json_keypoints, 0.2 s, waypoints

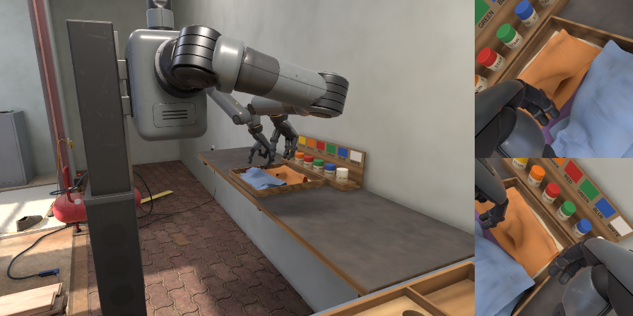R 473 111 954, -24 -6 -97, 94 22 -25, 56, tips 16 10 123, 27 83 125, 6 83 124, -13 40 67. L 473 297 874, -33 10 -94, -89 28 35, 56, tips 16 -11 124, 27 -83 124, 6 -84 125, -13 -40 67. Base. Camera -77 -822 1218, 36 90 -25, 93 -38 -1
{"right": {"points": [502.2, 118.3, 1070.3, 437.3, 102.2, 963.6, 509.1, 119.3, 944.6], "thumb": [16.3, 10.3, 123.5], "index": [26.9, 83.1, 124.5], "middle": [5.6, 82.9, 124.4], "ring": [-13.1, 40.0, 66.7]}, "left": {"points": [513.1, 285.2, 986.7, 439.3, 308.0, 887.3, 507.2, 286.5, 860.9], "thumb": [16.4, -10.8, 123.8], "index": [26.8, -82.6, 124.5], "middle": [5.6, -84.0, 124.6], "ring": [-13.1, -39.9, 67.1]}, "base": [0.0, 0.0, 0.000]}

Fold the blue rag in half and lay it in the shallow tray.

{"right": {"points": [502.3, 118.6, 1070.4, 437.6, 102.4, 963.7, 509.2, 119.5, 944.7], "thumb": [16.5, 10.3, 123.5], "index": [26.4, 83.4, 124.4], "middle": [5.6, 83.0, 124.3], "ring": [-13.4, 39.8, 66.5]}, "left": {"points": [509.9, 290.9, 1001.4, 436.5, 312.2, 901.3, 505.3, 291.8, 875.6], "thumb": [16.6, -10.5, 123.8], "index": [26.4, -82.9, 124.5], "middle": [5.6, -83.2, 124.7], "ring": [-13.2, -39.8, 67.1]}}
